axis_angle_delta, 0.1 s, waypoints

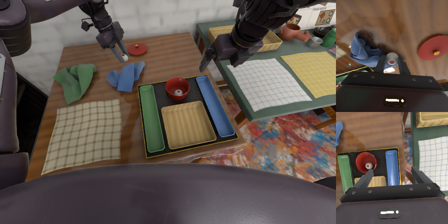R 476 -171 861, 33 7 -94, 20 -98 -1, 110. L 643 202 769, -7 -26 -96, 96 -29 1, 35. Base. Head 0 60. Camera 122 0 1168, 50 0 -87, 0 -100 0

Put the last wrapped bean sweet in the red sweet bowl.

right position: 0.0 0.0 0.0; rotation: 0.11 -0.99 -0.12 0.6
left position: -2.2 -2.8 2.2; rotation: 0.03 0.03 1.00 14.5; gripper: 3.3
head: 0.6 -0.1
